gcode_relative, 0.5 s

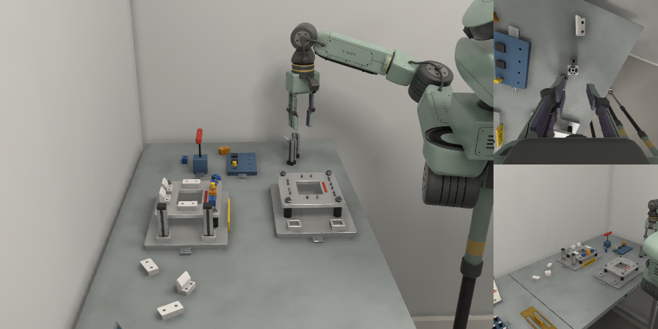R 563 -403 125, 0 1 -100, -90 -44 0, 38. Base. Camera 537 1150 669, 11 -91 -40, -99 -12 -1

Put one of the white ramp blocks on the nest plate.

G91 G1 X31.4 Y-82.2 Z-34.0 A-0.2 B0.2 C1.4 S38.0
